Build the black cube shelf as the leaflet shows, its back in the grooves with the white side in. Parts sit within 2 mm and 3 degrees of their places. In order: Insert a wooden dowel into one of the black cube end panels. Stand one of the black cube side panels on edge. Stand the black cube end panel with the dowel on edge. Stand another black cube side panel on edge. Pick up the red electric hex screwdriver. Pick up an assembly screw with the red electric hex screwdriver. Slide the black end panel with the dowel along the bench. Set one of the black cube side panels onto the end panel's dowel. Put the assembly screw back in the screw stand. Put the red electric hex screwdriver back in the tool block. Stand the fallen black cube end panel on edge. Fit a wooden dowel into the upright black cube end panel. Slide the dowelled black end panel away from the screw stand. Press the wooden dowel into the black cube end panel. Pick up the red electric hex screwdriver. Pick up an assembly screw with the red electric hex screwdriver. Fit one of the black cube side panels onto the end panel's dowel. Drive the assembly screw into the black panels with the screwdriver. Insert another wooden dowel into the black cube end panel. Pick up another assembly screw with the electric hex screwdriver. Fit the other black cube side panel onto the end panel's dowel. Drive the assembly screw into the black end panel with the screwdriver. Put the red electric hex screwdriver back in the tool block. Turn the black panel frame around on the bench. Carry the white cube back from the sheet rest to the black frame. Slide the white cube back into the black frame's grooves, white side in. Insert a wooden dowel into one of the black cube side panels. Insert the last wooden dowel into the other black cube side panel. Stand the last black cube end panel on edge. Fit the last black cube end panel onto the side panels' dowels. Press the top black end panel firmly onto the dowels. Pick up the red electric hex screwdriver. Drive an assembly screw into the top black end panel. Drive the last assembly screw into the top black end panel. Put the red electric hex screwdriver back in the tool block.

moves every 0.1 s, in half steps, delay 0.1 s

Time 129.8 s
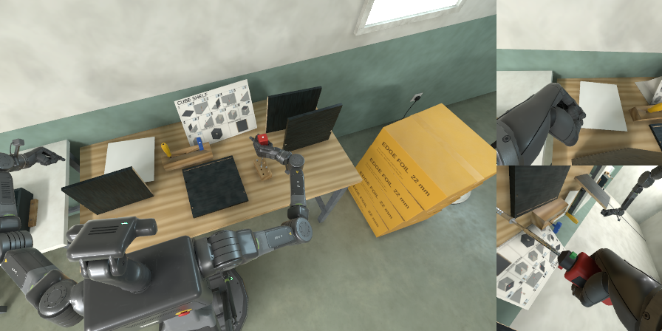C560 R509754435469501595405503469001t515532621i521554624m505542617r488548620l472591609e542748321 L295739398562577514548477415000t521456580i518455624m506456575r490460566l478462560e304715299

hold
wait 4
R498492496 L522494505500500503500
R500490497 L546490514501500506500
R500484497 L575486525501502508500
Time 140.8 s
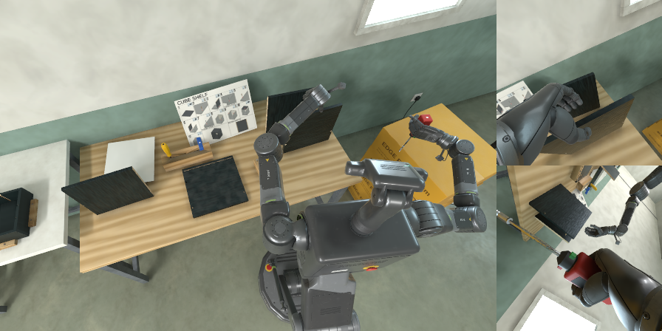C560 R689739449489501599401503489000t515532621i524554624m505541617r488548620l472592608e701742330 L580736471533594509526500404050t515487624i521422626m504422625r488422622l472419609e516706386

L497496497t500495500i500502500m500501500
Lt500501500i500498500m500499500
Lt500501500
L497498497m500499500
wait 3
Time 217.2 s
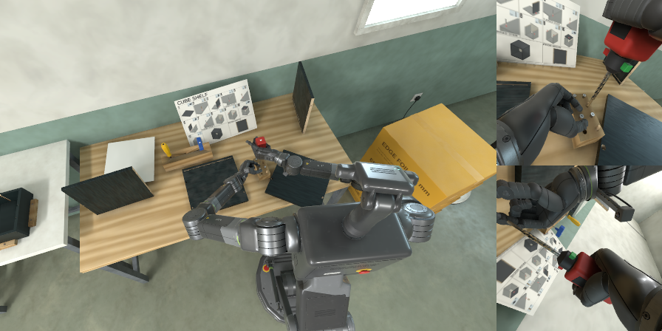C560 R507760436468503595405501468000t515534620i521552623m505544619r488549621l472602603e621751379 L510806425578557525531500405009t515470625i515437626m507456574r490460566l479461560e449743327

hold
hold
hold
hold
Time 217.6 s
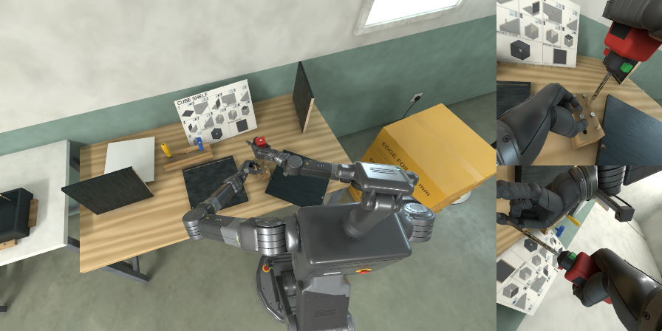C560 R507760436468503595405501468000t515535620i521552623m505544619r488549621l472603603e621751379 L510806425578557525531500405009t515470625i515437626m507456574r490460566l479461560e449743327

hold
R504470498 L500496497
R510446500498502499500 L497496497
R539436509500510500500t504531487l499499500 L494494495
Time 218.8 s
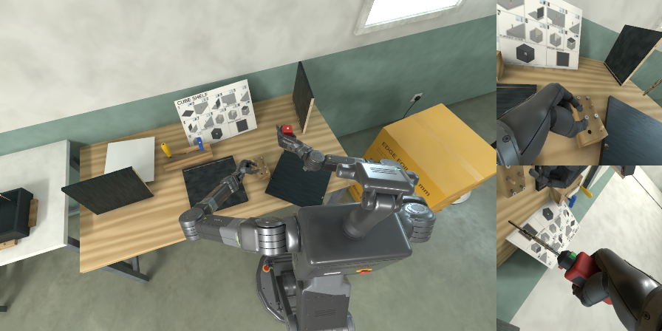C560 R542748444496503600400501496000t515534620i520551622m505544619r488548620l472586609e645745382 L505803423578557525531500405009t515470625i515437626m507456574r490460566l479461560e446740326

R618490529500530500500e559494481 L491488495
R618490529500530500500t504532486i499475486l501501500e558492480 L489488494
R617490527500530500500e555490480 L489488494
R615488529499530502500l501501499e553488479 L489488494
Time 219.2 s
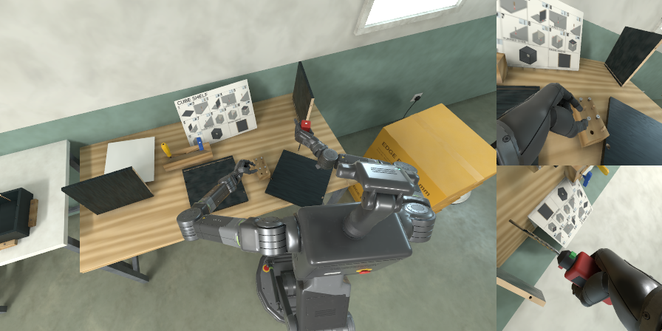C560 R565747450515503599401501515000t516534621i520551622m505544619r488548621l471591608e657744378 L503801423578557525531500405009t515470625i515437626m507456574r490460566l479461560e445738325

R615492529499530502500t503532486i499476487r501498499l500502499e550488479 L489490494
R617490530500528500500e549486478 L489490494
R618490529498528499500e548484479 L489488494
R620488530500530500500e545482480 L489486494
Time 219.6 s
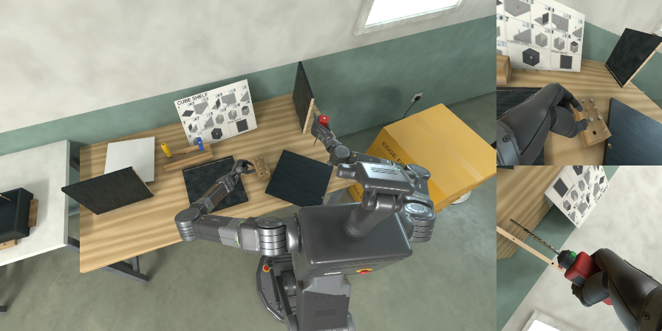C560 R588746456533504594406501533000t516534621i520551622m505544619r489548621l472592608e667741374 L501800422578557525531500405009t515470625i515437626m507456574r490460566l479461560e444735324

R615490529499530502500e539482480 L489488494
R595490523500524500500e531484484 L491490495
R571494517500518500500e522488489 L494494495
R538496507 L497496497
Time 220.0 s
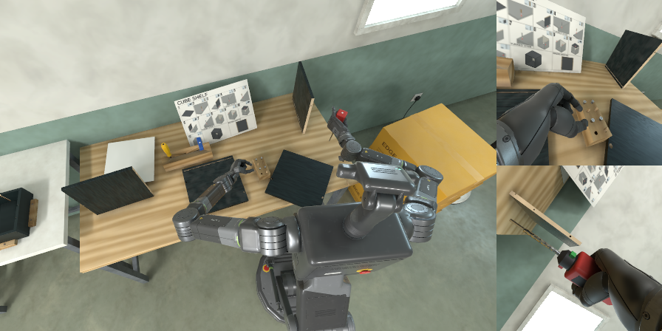C560 R610744462550504587413501550000t516534621i520551622m505544619r489548621l472592608e675738370 L499798421578557525531500405009t515470625i515437626m507456574r490460566l479461560e443733323

Ri499477488r500499500l500503499
hold
R500496497t502531487l500504498
Rr500497499l500504498
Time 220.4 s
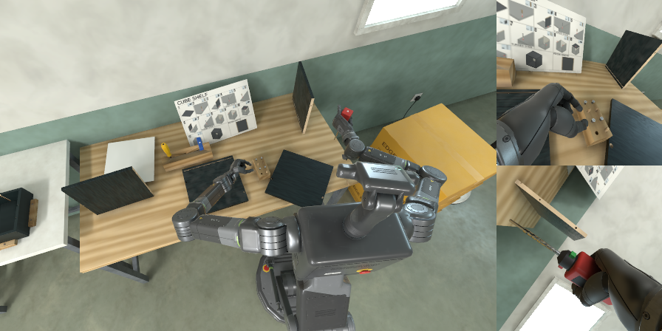C560 R615744463553503585415501553000t516534621i520551622m505544619r488548621l472594607e676737369 L498797421578557525531500405009t515470625i515437626m507456574r490460566l479461560e442733323

R501496498499500502500
hold
Ri499477488r500498499l499504498 B501501505
B502503514
R500498497 B504506526
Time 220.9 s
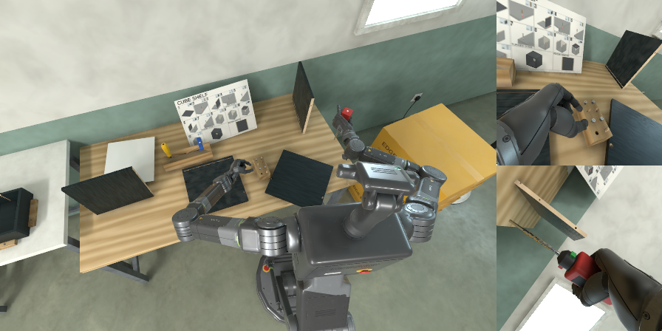C560 R615744463553504585415501553000t516534620i520551622m505544619r488548621l472596606e676737370 L498797421578557525531500405009t515470625i515437626m507456574r490460566l479461560e442733323

B506509536
B508512546
B509514555
Ri499477489r501497499l499504498 B509515563
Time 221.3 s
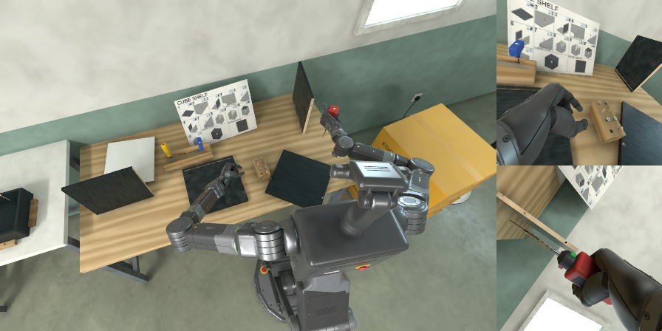C560 R596744468545504589410501545000t515534620i520551622m505544619r488549621l472597606e666737381 L484797415575557533540500408009t515470625i515437626m507456574r490460566l479461560e438733312

B510517570
B511518575
Ri499475487l500504498 B512520579
B512520582
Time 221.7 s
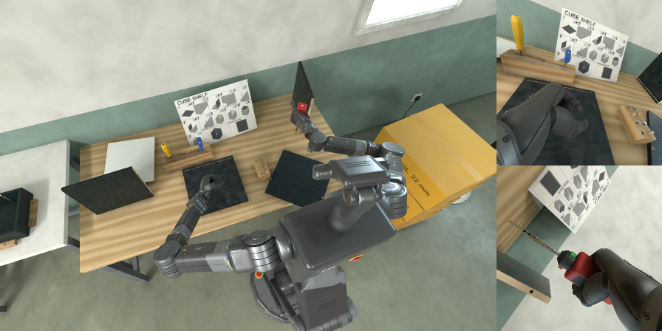C560 R556744473526504596404501526000t515534620i520553623m505544619r488549621l471600605e642737401 L457797399567557547557500418009t515470625i515437626m507456574r490460566l479461560e432733289

Rl500504498 B513521585
Rt503530488l500504498 B513521585
B512521583
Ri499476488l500503498 B511520581
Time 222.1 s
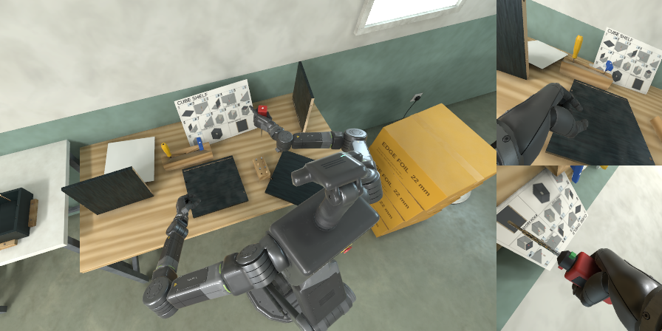C560 R507744469503504600400501503000t515534620i520552623m505544619r488549621l471604602e608737419 L428797373554557561575500434009t515470625i515437626m507456574r490460566l479461560e430733260

B511519577
B511517571
B510515563
B508513555
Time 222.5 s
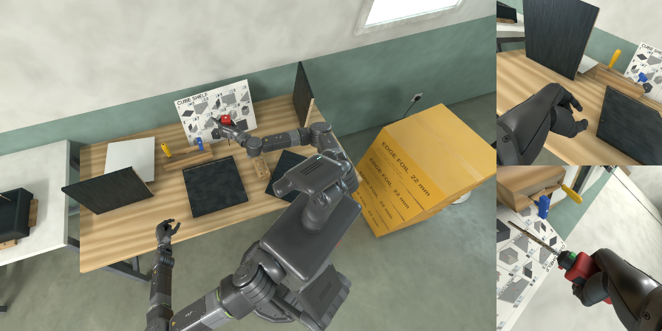C560 R465744454481504598402501480000t515534620i520552623m505544619r488549621l471606601e574737428 L409797343539557572588500452009t515470625i515437626m507456574r490460566l479461560e436733234

B507511547
B506509538
Ri499475487l499500500 L503496500499500502500 B505507527
B503504516
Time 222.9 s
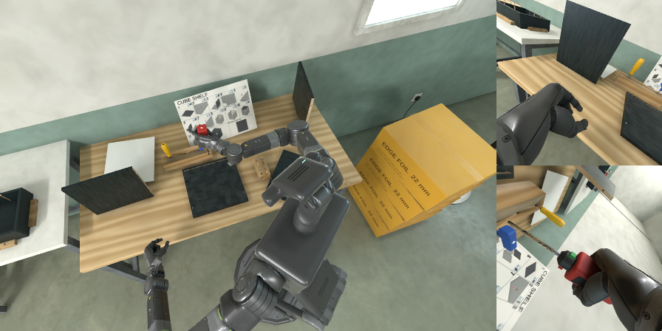C560 R440744440467504594406501467000t515534620i520552623m505544619r488549621l471606601e551737430 L400797322529557577594500465009t515470625i515437626m507456574r490460566l479461560e442733218

hold
hold
hold
Rr501496498l500501500
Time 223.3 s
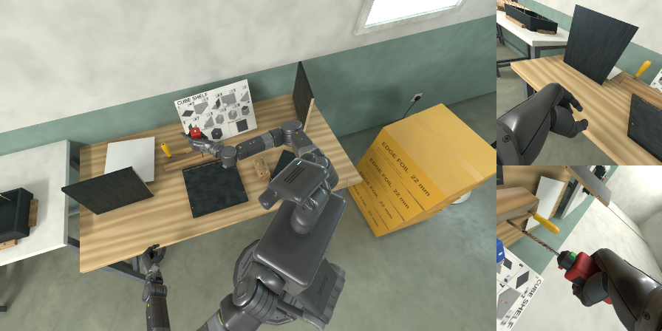C560 R434744436464504593407501464000t515534620i520552623m505544619r488549621l471604602e547737430 L398797318526558577595500468009t515470625i515437626m507456574r490460566l479461560e444733215

hold
hold
Rt503531487i499474486r500496498l501497501 L503498500
hold
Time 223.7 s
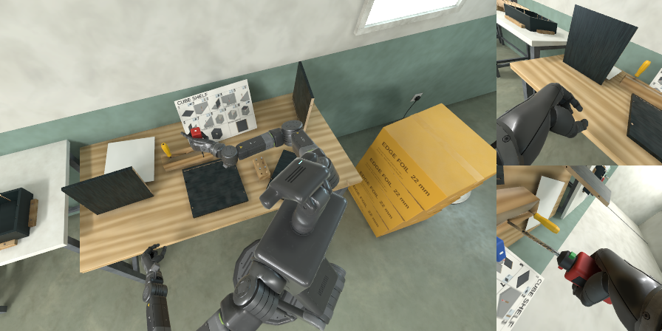C560 R435744437464504593407501464000t515534620i520552623m505544619r489548621l471605602e547737430 L398797318527558577595500467009t515470625i515437626m507456574r490460566l479461560e443733215

hold
Rl501482507
hold
R497500500l501488504
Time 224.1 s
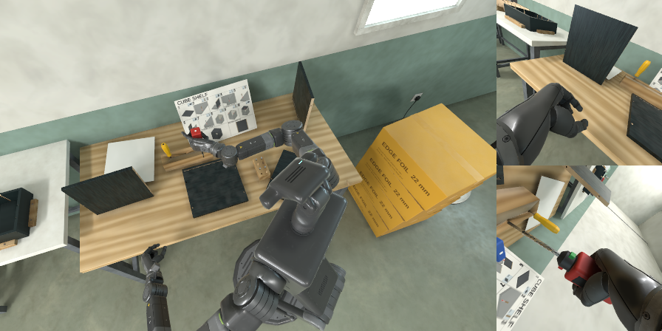C560 R435744437464504593407501464000t515535620i520552623m505544619r488548620l472601603e547737430 L399797318526558577595500467009t515470625i515437626m507456574r490460566l479461560e444733215

R479510504i499474486r501495498l500501500
R456522510500502500500
R430532526500504500500
R418534542r500497499
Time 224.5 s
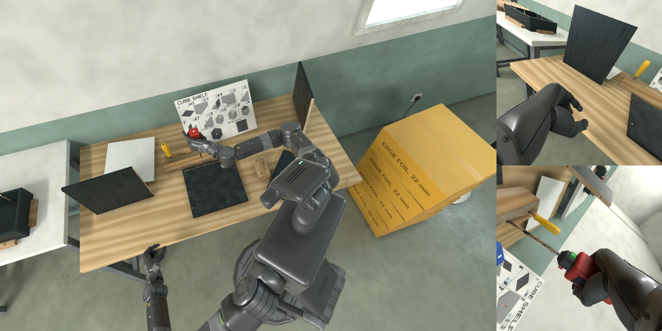C560 R431747438465504593407501464000t515534621i520552623m505544619r488547620l472589609e543739428 L399797318526558577595500467009t515470625i515437626m507456574r490460566l479461560e444733215

R417530562
R424526572e436494477
R428524580e433488474
R435528571e434492470
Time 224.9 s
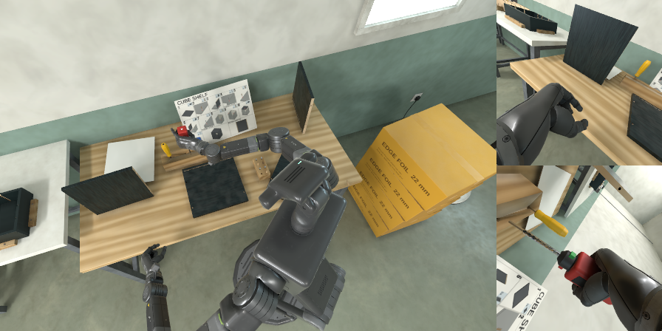C560 R415753448466503594406501466000t515534621i520552623m505544619r488548620l472590609e531741423 L398797318527558577595500468009t515470625i515437626m507456574r490460566l479461560e444733215

R458538549t504532486l500501500
R482542522
R499526504
Rt503531487i499475487r501497499l500501500
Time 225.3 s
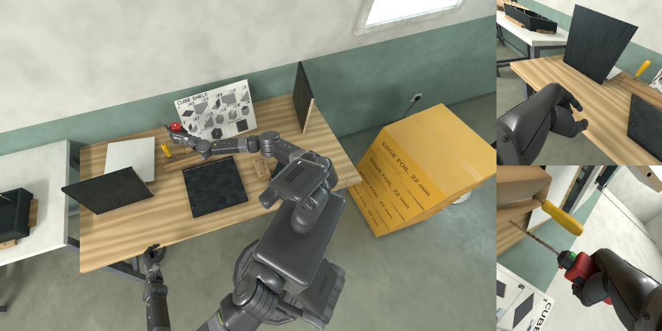C560 R405761458466503594406501466000t515534621i520552623m505544619r488547620l472592608e521741417 L398798318527558577595500467009t515470625i515437626m507456574r490460566l479461560e444733215

hold
hold
Rr500498499l501503499
hold
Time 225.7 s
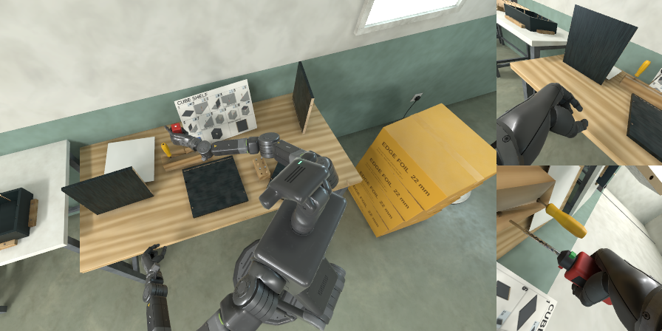C560 R405762458466503594406501466000t516534621i520552623m505544619r488548621l471593608e521742417 L399797318526558577595500467009t515470625i515437626m507456574r490460566l479461560e444733215

hold
Rl500503499
hold
Rl500504498
R503504503498500499500l500504498
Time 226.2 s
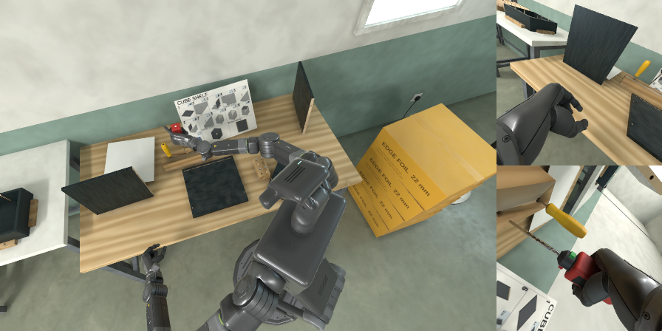C560 R405762458466503594406501466000t515534621i520552623m505544619r488548621l472598606e521742417 L398797318527558577595500467009t515470625i515437626m507456574r490460566l479461560e444733215

R503514503497500497500i499476487l500505498
R503522503
R503526500497500497500
R503520500
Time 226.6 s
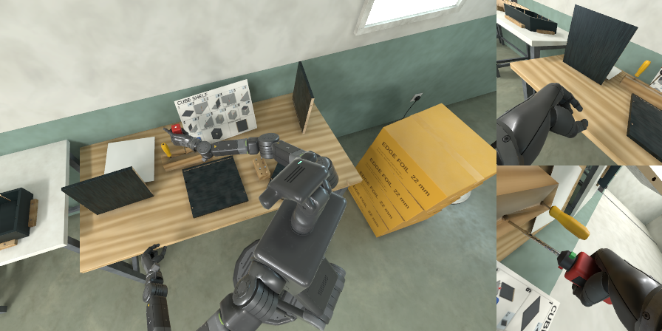C560 R405764458466504594406501466000t515534621i520552622m505544619r488548621l472602604e521742416 L398797318527558577595500467009t515470625i515437626m507456574r490460566l479461560e444733215

hold
hold
hold
R503508500
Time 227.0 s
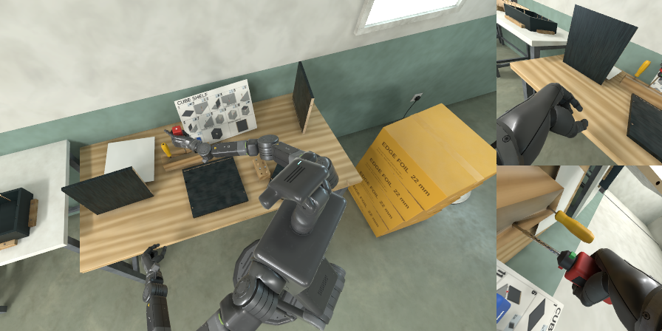C560 R405768458466505594406502466000t515534620i520551622m505544619r488548621l472602604e520744415 L398797318527558577595500467009t515470625i515437626m507456574r490460566l479461560e444733215

R503522500
R503542500
R506562499
R506576499500500497500t507534483i499480491r501495498l500497502
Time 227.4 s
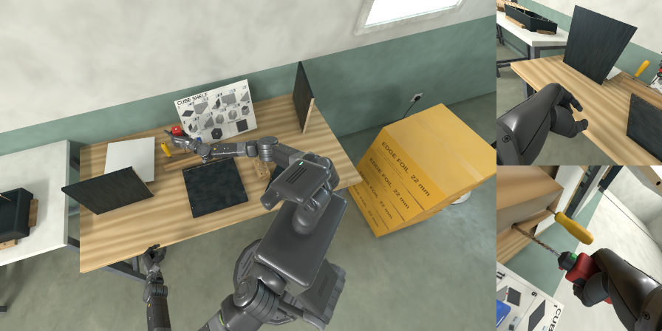C560 R405768458466505594406501466000t513534620i520551622m505544619r488549621l472602603e519744414 L399797318526558577595500467009t515470625i515437626m507456574r490460566l479461560e444733215

R502542501
R503528500
R504516498t504532484i498476488
R504506498
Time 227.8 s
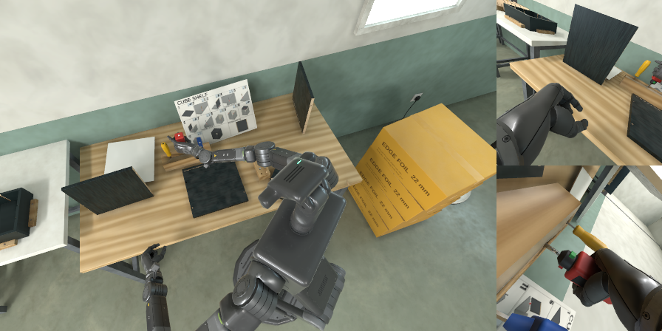C560 R405780458466505594406502466000t516536620i521553623m505544620r488548621l472600605e517748409 L398797319527558577595500467009t515470625i515437626m507456574r490460566l479461560e444733215

R503502500500500500500
hold
Rt503532484l501500500
hold
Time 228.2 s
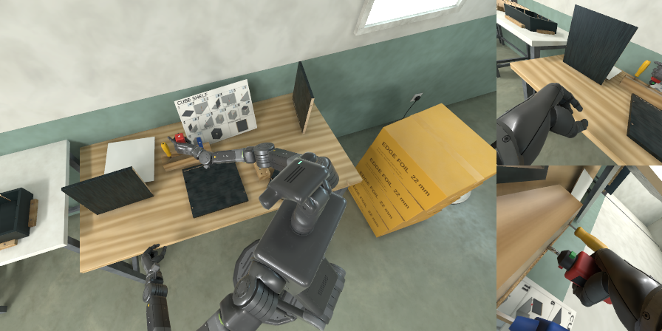C560 R405782458466504594406502466000t516536620i521553623m505544620r488548621l472600605e516748408 L398797318527558577595500467009t515470625i515437626m507456574r490460566l479461560e444733215

Rt501517494i499488495r500498499
Rt501500500i500499500r500500501l499500500
Rt500499500i500501500m500501500r500501500
Ri500501500m500502501r500502500l499501499
Rt500501499i500501499m500503500r500502499
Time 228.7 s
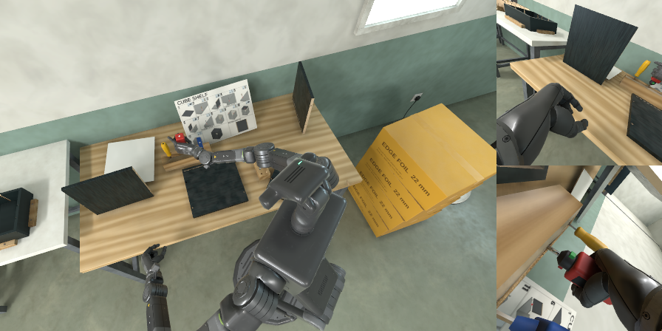C560 R405782458466505594406502466003t516531621i521555624m505544619r488549621l472599605e516748408 L398797318527558577595500467009t515470625i515437626m507456574r490460566l479461560e444733215

Rt500500499i500502500m500504501r500503500l499505497
Rt499490502i500514501m500516503r499510500l499507496
R503498500t499479504i500521502m500525505r499522502l500507496
Rt499471503i500522501m500527504r500525501l500504498
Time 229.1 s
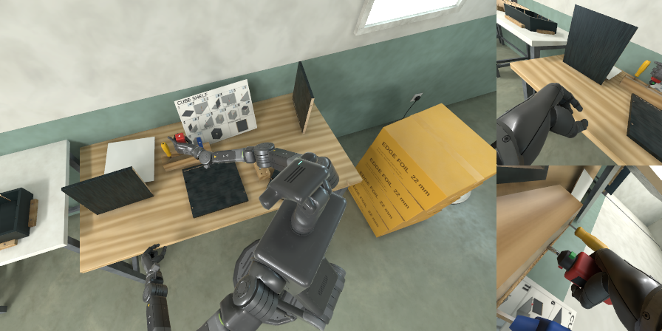C560 R405782458466505594406502466012t516529621i522560624m505551621r488554621l472600604e516748408 L398797318527558577595500467009t515470625i515437626m507456574r490460566l479461560e444733215

Rt500477502i500520501m499524502r500523501
Rt500483501i500518501m499522501r500522500
Ri499513500m499517500r500517499
Rt500498500
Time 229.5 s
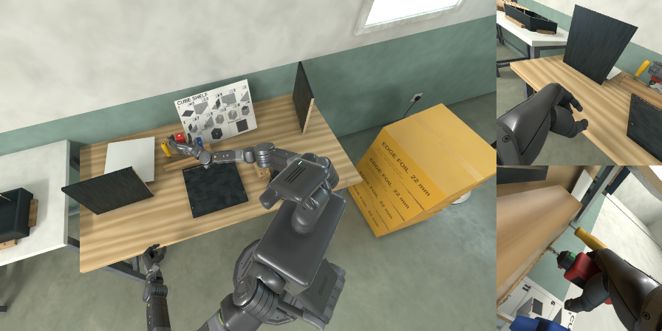C560 R405782458466505594406502466068t515501625i522585626m504581625r487581622l472604602e516748408 L398797318527558577595500467009t515470625i515437626m507456574r490460566l479461560e444733215

Rt500503500
Rt500504499
hold
hold
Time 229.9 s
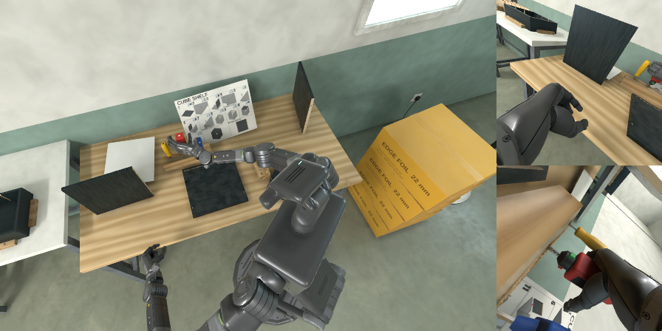C560 R405782458466505594406502466082t515498625i521595625m504594625r487595621l472604602e516748408 L398797318527558577595500467009t515470625i515437626m507456574r490460566l479461560e444733215

hold
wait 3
Re499508492
Re501518483
Re502524478
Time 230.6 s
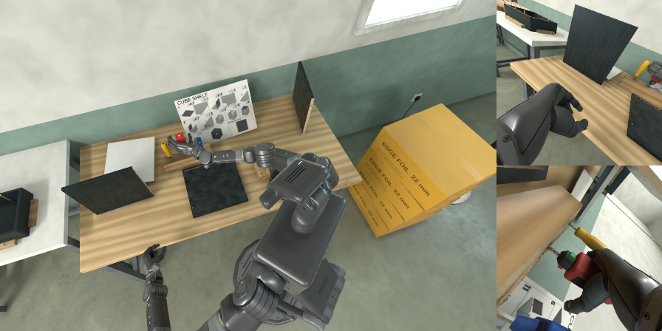C560 R405781458466505594406502466081t515499624i521595625m504595625r487595621l472604602e516749408 L398797318526558577595500467009t515470625i515437626m507456574r490460566l479461560e444733215

Re502524478
Re499522479
R503498500e500520477
R509498482e514528480 L506496505
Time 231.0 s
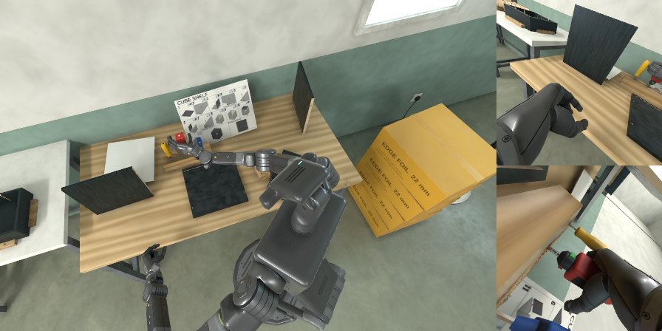C560 R405782458466505594406502466081t515499624i521595625m504595625r487595621l472604602e517753404 L399797318527558577595500467009t515470625i515437626m507456574r490460566l479461560e444733215

R518496458 L514496511499502502500
R531494427499500502500 L522496520497504503500
R543492406497502503500 L528496525496506502500
R552494403486502504500 L530496529496506502500
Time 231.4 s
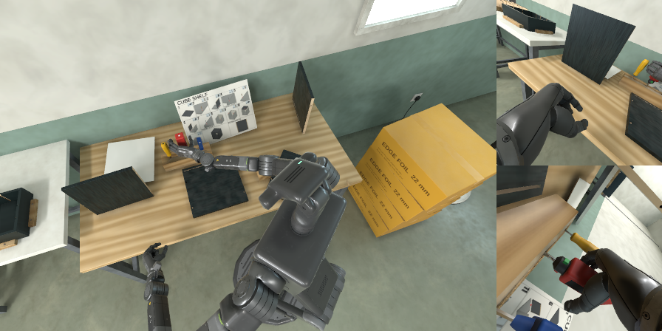C560 R408781451466505594406502466081t515499624i521595625m504595625r487595621l472604602e522760400 L400797320527558577594501466009t515470625i515437626m507456574r490460566l479461560e444733215

R558498418475504506500l500499501 L530496529497506503500
R558500447465506508500l500498501e555526498 L533498529496506505500
R553502466461508507500l500497502 L531496528495504503500
R549502483460508509500l500497502 L532496531496504502500
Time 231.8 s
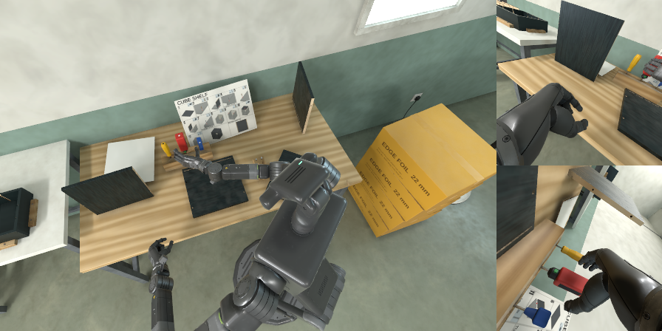C560 R418782435468518593405494468081t515499624i521595625m504595625r487595621l472603603e534768398 L406797325529561574593501463009t515470625i515437626m507456574r490460566l479461560e443734217

R547504489460508509500l500497502 L530496529496506502500
R546504494460508509500l500497502 L532498531497506503500
R545502495460508509500l500497502 L530494529496506505500
R545504495460508509500 L533496529495506503500
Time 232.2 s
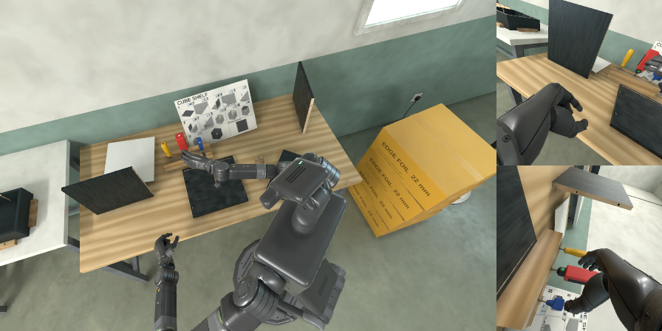C560 R427783432471540587405482476081t515499624i521595625m504595625r487595621l472599605e542770399 L411797331530563571591502459009t515470625i515437626m507456574r490460566l479461560e441735219

R545504495460508509500 L530494529495506503500
R545504495460508509500 L530498529496506502500
R547504496461508507500 L530498529497506503500
R545504498461508507500 L530496529497506503500
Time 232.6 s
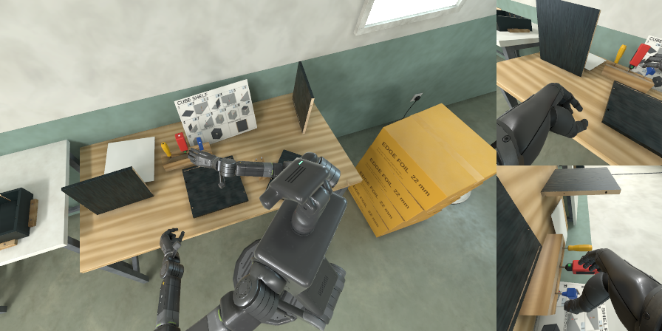C560 R436785430472561574405471488081t515499624i521595625m504595625r487595621l472597606e550771400 L417797336532566568590502456009t515470625i515437626m507456574r490460566l479461560e440736223

R544504500461508507500 L531496528497504503500
R544506502460508509500 L531496528496504502500
R543506507460508509500 L531498528496506502500
R542508508460508509500 L529496528495506503500e486498524
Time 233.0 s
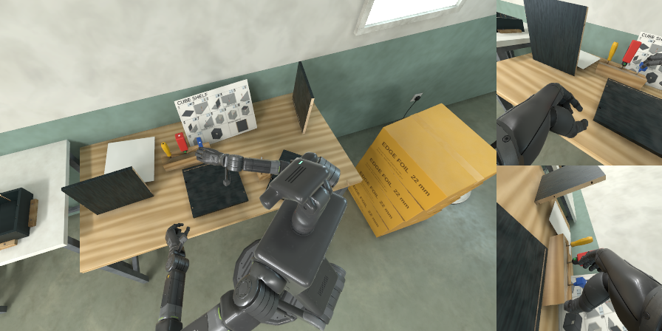C560 R444787429472577558406465501081t515499624i521595625m504595625r487595621l472597606e557771401 L423797342533568566588503453009t515470625i515437626m507456574r490460566l479461560e439738226

R540508511460508509500e542486518 L530496529496506505500
R540508514460508509500 L529496528497506503500
R539506519460506509500 L530498529496506502500
R538506520460506509500 L529498528496506502500
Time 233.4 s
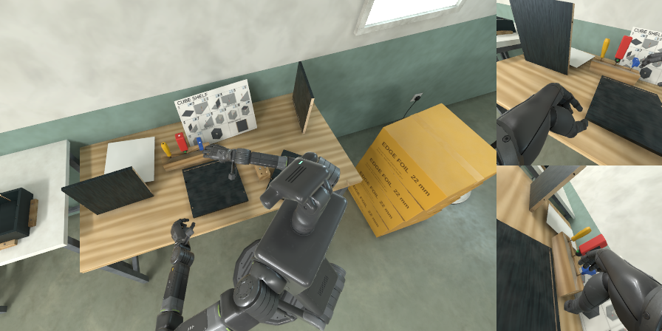C560 R451789430470587539409462514081t515499624i521595625m504595625r487595621l472597606e566768405 L428796347534570563586504450009t515470625i515437626m507456574r490460566l479461560e437739230

R536508522461508507500 L530496529496506502500
R536508522461508507500 L530498527497504503500
R538508520460508509500 L530496529497504503500
R538508520460508509500 L530498527495506503500
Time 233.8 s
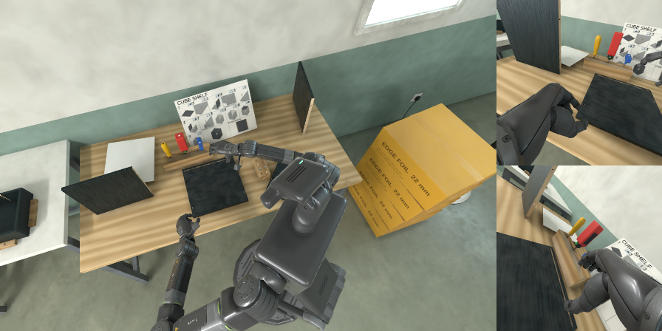C560 R459791433466593514412463530081t515499624i521595625m504595625r487595621l472597606e573765408 L434796353535572560584503446009t515470625i515437626m507456574r490460566l479461560e436740235

R538510520460508509500 L529496528495506503500
R538510523460506509500 L529496528496506502500
R539512521460506509500 L530498529497506503500
R538510520461508507500 L530498527497506503500e492504532
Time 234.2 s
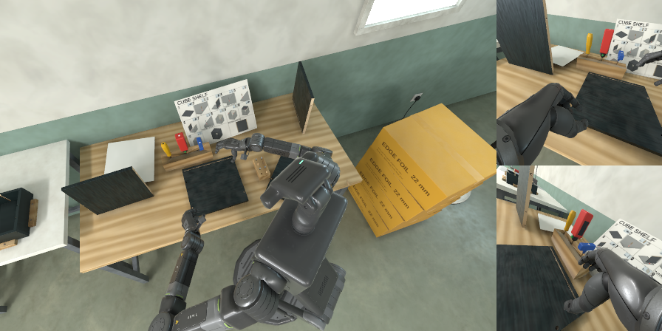C560 R466793437461591490416468543081t515499624i521595625m504595625r487595621l472597606e581759412 L440796358536574556582504443009t515470625i515437626m507456574r490460566l479461560e435742241

R536510519461508507500 L530498527497506503500
R531508515467506506500 L524496522496504502500
R524506512474504507500 L519496518
R513502506485502503500 L511498509499502502500
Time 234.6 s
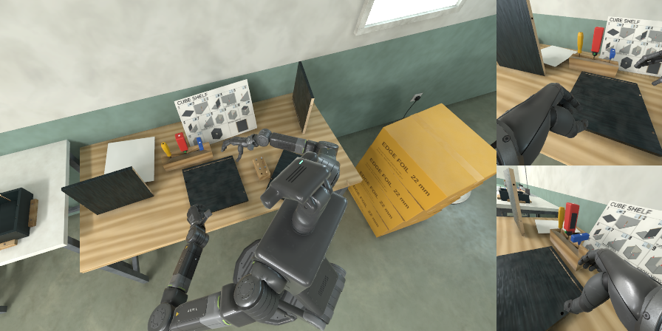C560 R472795440456584470419477554081t515499624i521595625m504595625r487595621l472597606e586754415 L445796364537576553580504440009t515470625i515437626m507456574r490460566l479461560e434743247

R504500501493502502500
hold
hold
hold
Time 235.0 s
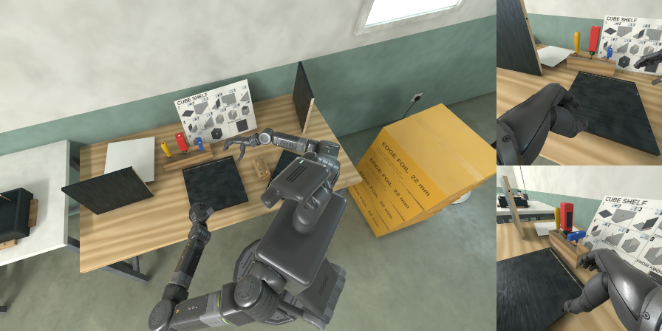C560 R474796441453581465421479557081t515499624i521595625m504595625r487595621l472597606e587754415 L447796365537577552579504439009t515470625i515437626m507456574r490460566l479461560e434744249

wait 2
R498498496 L498500496
R497498495
hold
L498498499
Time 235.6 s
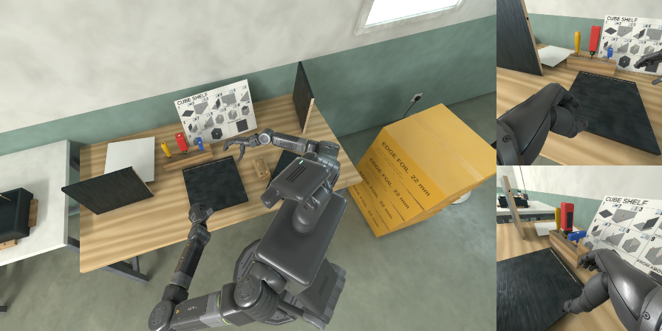C560 R474796440453581465421479557081t515499624i521595625m504595625r487595621l472597606e587754415 L447796365537577553579504439009t515470625i515437626m507456574r490460566l479461560e434744249

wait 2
Li500499500
Lt517494499i500490501m499500508r500500502
Lt541475490i501457496m498488534r499498521l500501507
Lt548457475i505437484m496444550r496468550l496490532
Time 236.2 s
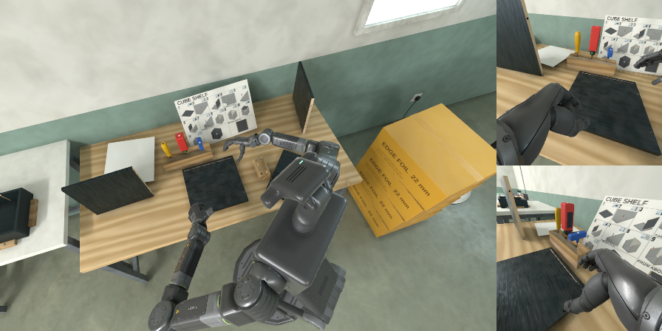C560 R474796440453581465421479557081t515499624i521595625m504595625r487595621l472597606e587754415 L446796365537577553579504439009t526467625i515429626m506456580r490461568l479461560e434743249

Lt530446461i510439473m497401523r493416541l486453543
Lt501450459m500407490r493401506l480423519
Lt491469474i506484486r497436485l485434494
Lt495488487i503496496m502486488r500483491l493465483
